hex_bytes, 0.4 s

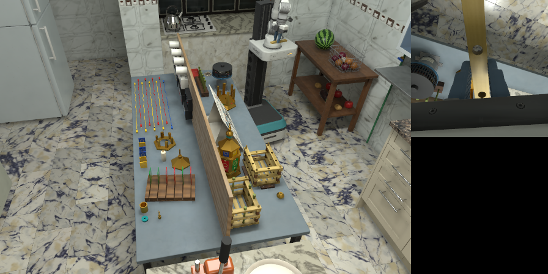R 512 925 2188, -11 99 -8, 59 0 -80, 21. Base. Camera 1369, 0 64 77, 100 0 0

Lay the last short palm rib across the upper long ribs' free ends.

800800800800800800E25B0F805616
